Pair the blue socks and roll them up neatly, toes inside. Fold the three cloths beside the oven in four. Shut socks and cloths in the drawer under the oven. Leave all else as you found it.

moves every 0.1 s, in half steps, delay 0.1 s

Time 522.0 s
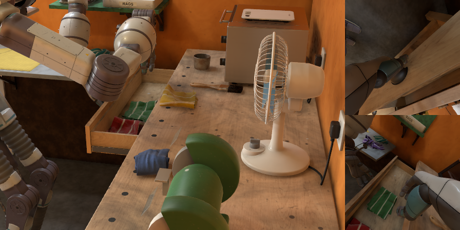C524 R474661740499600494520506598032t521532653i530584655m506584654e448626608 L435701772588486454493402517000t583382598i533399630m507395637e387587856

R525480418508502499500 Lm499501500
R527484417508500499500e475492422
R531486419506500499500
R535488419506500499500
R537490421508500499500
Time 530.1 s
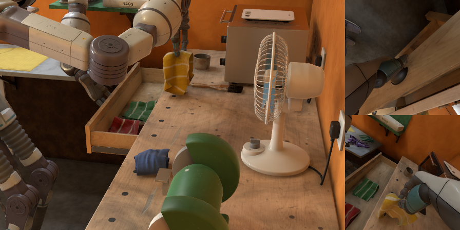C524 R506638719498600493529507596000t522552652i530570654m506568653e453607599 L435702772588486454493402517000t583382598i533399630m507395638e387587856

hold
hold
hold
hold
hold
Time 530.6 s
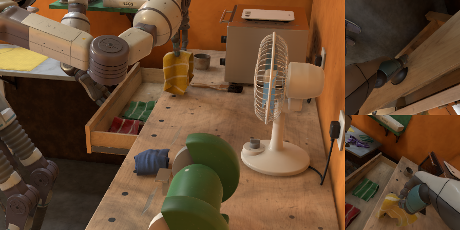C524 R506638719498600493529507596000t522552652i530570654m506568653e453607599 L435702772588486454493402516000t583382598i533399630m507395638e387587856

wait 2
R498500498502502504500
R498500498503502510500
R498498496503500514500
R496498496505498516500
R496500496506500518500
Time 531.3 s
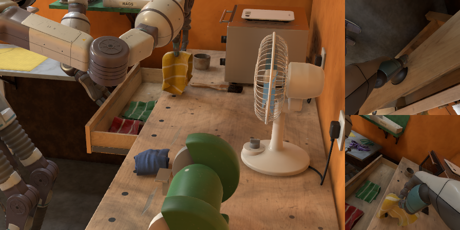C524 R505637719489599496528507596000t522552652i530570654m506568653e452609600 L435702772588486454493402517000t583382598i533399630m507395638e387587856

R496500496506500520500
R496496496506500522500e501504508 Lm500502499
R496498494506500524500
R496498494508500525500
R494500495508500527500
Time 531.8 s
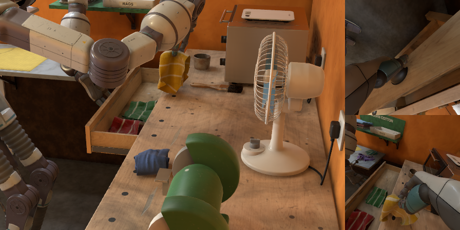C524 R503637718468595502527507596000t522552652i530570654m506568653e452611602 L435702772588486454493402517000t583382598i533399630m507395637e387587856

R496500494508500527500
R493500493507500530500
R493500493509500529500 Lm500501499
R494498495509500529500
R493502493509500531500i499492498
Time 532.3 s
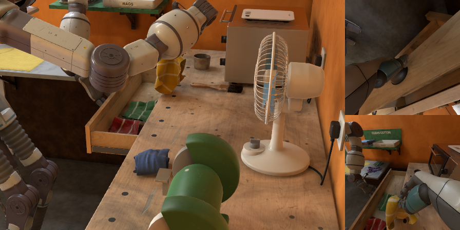C524 R501637717444582509525506597000t522552652i530570654m506568653e451617607 L435702772588486454493402517000t583382598i533399630m507395637e387587856

R495500492509500531500e499514514
R496502494509500529500t501509497
R494500495507500530500
R494500495506500528500i500492497
R493500493508500527500
